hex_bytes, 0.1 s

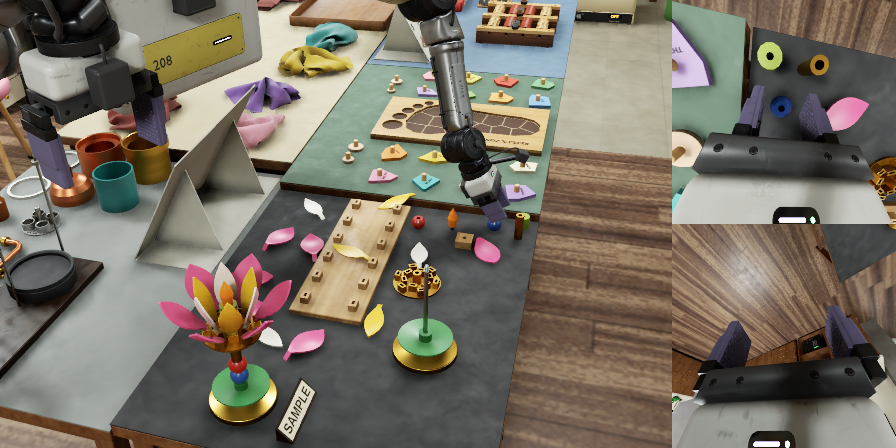R -235 326 636, 0 100 0, 68 0 74, 94. L 320 923 1424, 48 86 -15, -31 0 -95, 46. Base. Camera 975, -3 55 83, 100 5 0

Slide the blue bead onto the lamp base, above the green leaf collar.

8008008008008008000007D080785C80080080083E800800800
